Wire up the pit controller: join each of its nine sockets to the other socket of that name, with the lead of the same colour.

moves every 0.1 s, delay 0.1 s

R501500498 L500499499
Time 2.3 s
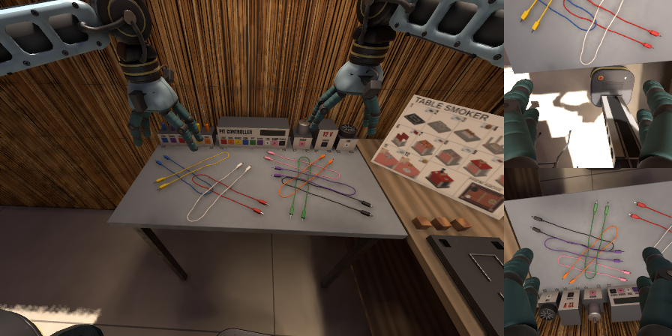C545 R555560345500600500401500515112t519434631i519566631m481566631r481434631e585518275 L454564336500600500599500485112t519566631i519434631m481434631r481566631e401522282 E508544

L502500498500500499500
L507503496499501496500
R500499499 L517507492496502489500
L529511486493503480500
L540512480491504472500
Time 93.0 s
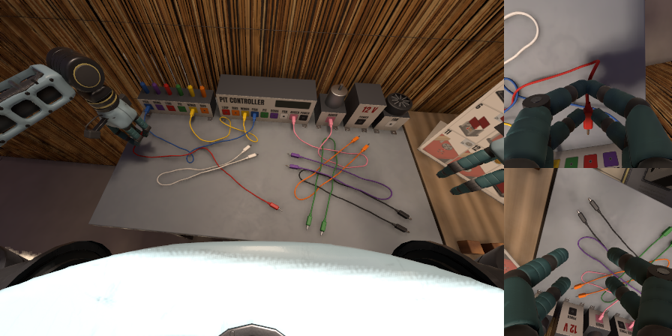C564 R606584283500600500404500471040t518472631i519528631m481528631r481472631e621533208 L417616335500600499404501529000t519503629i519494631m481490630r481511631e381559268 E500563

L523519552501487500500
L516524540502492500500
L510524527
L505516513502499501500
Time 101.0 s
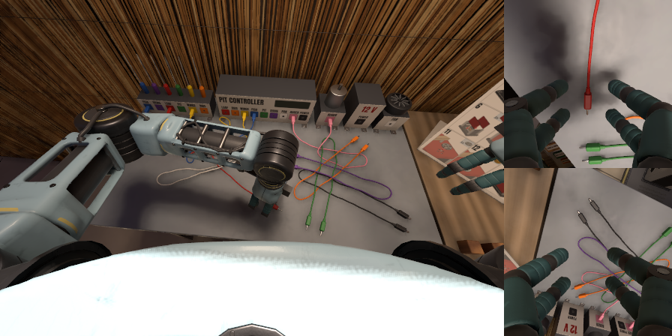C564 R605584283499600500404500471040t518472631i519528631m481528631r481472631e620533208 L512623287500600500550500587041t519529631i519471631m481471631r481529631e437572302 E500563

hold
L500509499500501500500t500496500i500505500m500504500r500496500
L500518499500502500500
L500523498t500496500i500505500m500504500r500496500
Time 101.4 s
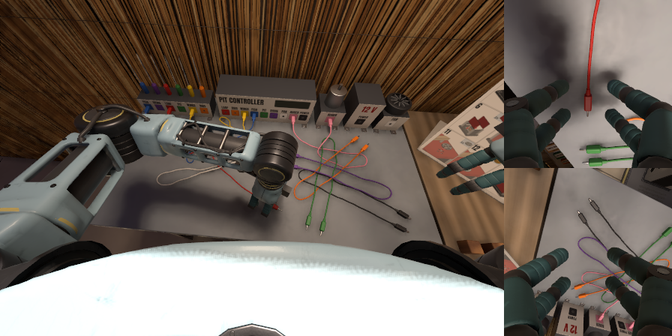C564 R605584283500600500404500471040t518472631i519528631m481528631r481472631e620533208 L512625287500600500550500586037t519527631i519474631m481473631r481527631e437572302 E500563

L499521499t500496500i500505500m500504500r500496500
L499515499t500496500i500505500m500504500r500496500
L499510499t500496500i500504500m500504500r500496500
Lt500496500i500504500m500504500r500496500
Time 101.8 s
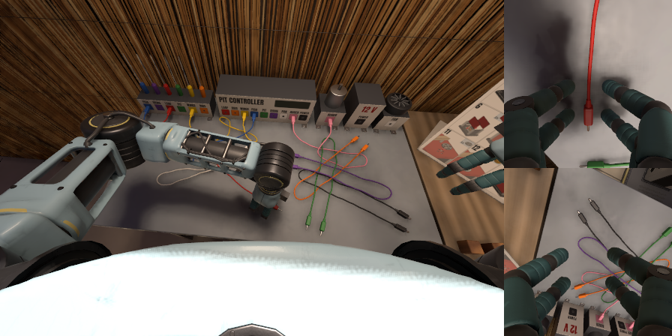C564 R605584283500600500404500471040t518472631i519528631m481528631r481472631e620533208 L512632287500600500551500586026t519522631i519479631m481477631r481522631e437575300 E500563

Lt500496500i500504500m500504500r500496500
Lt500496500i500504500m500504500r500496500
Lt500496500i500504500m500504500r500496500
Lt500496500i500504500m500504500r500496500
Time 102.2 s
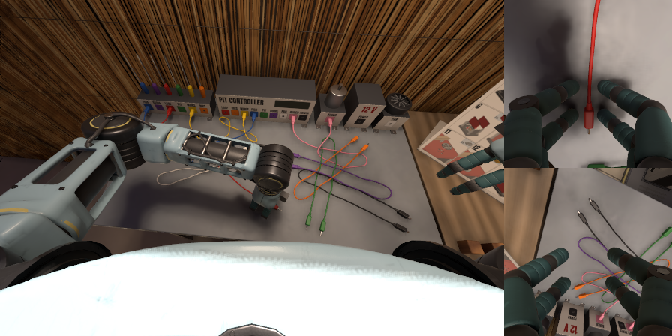C564 R605584283499600500404500471040t518472631i519528631m481528631r481472631e620533208 L512633287500600500551500586017t519517631i519484631m481482631r481518631e437576300 E500563

Lt500496500i500504500m500504500r500496500
Lt500496500i500504500m500504500r500496500
Lt500496500i500504500m500504500r500496500
Lt500496500i500504500m500504500r500496500
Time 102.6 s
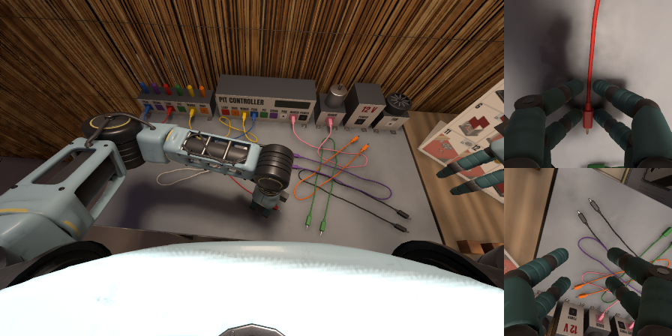C564 R605584283499600500404500471040t518472631i519528631m481528631r481472631e620533208 L512633287500600500551500586007t519512631i519488631m481486631r481514631e437576300 E500563

Lt500496500i500499500m500499500r500501500
Lt500496500
Lt500496500i500498500m500499500r500501500
Lt500496500
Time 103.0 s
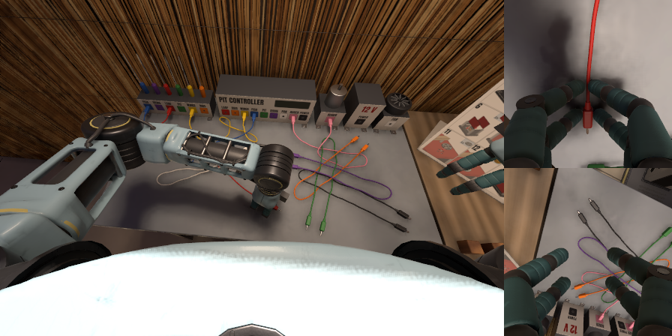C564 R605584283499600500404500471040t518472631i519528631m481528631r481472631e620533208 L512633287500600500551500586002t519507631i519489631m481486631r481514631e437576300 E500563

Lt500496500
Lt500496500
Lt499500500i500501500m500501500r500498500
Lt499486492i500524488m500524488r500475488
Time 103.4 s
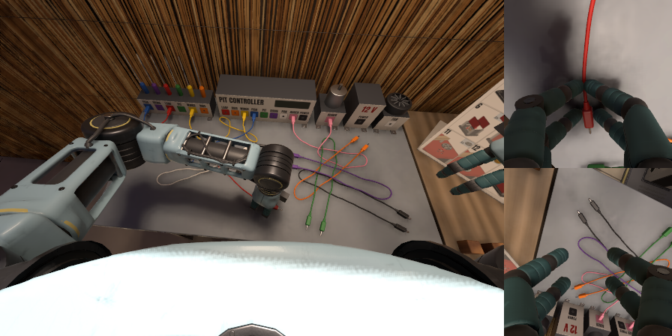C564 R605584283499600500404500471040t518472631i519528631m481528631r481472631e620533208 L512633287500600500551500586000t519503631i519488631m481486631r481514631e437576300 E500563

Lt500473480i500542468m500542469r500458469
Lt500466469i500548450m500549451r500452451
Lm500548452
Li500546451
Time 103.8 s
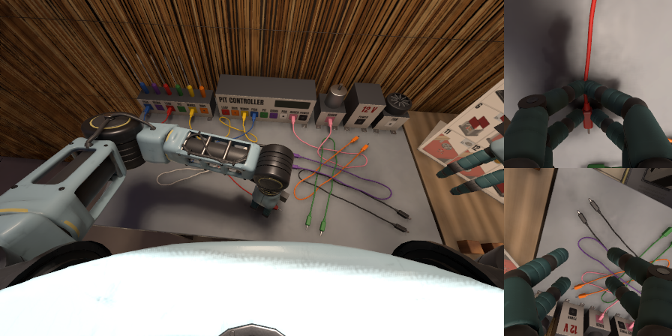C564 R605584283499600500404500471040t518472631i519528631m481528631r481472631e620533208 L512633287500600500551500586000t519501629i519492630m481489630r481510630e437576300 E500563

Lt500467471r500454452
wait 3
L499488499
L499476500500499500500
L496462504500490500500
L493455510500480500500
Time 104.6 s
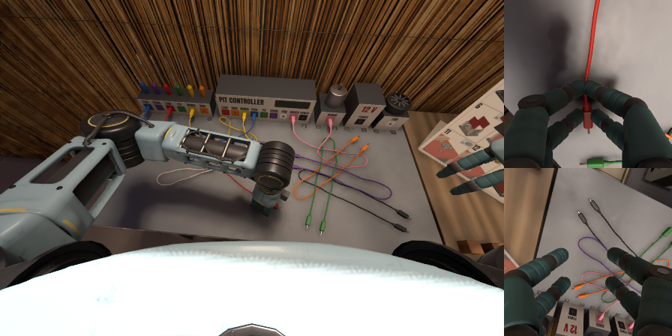C564 R605584283500600500404500471040t518472631i519528631m481528631r481472631e620533208 L512629287500600500551500586000t519501629i519492630m481489630r481510630e437574301 E500563

L484464524500469500500
L475478537500463500500
L469491545500458500500
L469497546500456500500
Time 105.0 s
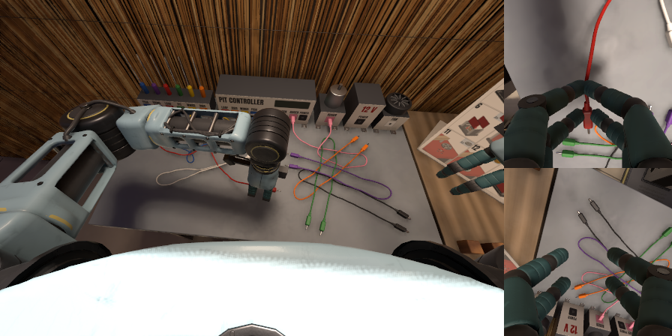C564 R605584283499600500404499471040t518472631i519528631m481528631r481472631e620533208 L507617295500600500520500598000t519501629i519492630m481489630r481510630e431570302 E500563

L470499544500456500500
L472500543500456500500
L472500542501456500500e483497495
L472500542501456501500e486496496
